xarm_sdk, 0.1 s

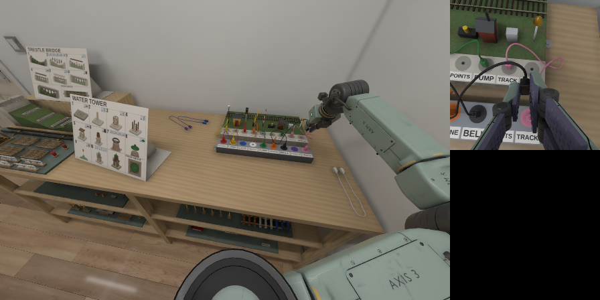R 852 -273 153, 56 -1 -83, 6 -100 5, 11. Base. Camera 238 13 533, 72 11 -68, 15 -99 0
arm.set_servo_cartesian([852.1, -272.9, 153.2, 176.6, -33.9, 5.2])
arm.set_gripper_position(76)
base.move(0.0, 0.0, 0.0)

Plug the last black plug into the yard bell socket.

arm.set_servo_cartesian([894.6, -286.3, 144.5, 179.0, -46.9, 0.9])
arm.set_gripper_position(0)
base.move(-0.1, 0.0, 0.0)
